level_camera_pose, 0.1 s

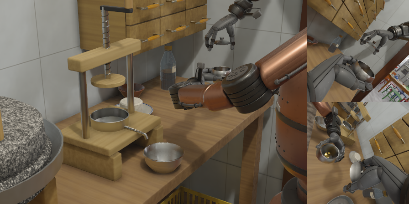R 234 389 1519, 0 100 1, -99 0 -14, 68, tips 13 1 106, 17 82 106, 3 80 106, -11 79 102. L 220 458 1422, 93 1 36, 36 0 -93, 59, tips 13 -1 105, 18 -72 105, 3 -73 105, -10 -67 102. Camera 647, 0 36 93, 100 1 0
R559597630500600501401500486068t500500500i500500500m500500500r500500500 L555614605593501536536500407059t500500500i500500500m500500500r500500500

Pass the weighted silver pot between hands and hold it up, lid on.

R557599625501600502402502480065t500502500i500502498r500501500 L554615608596501529529500404044t502472499i499517498m500510498r500503500
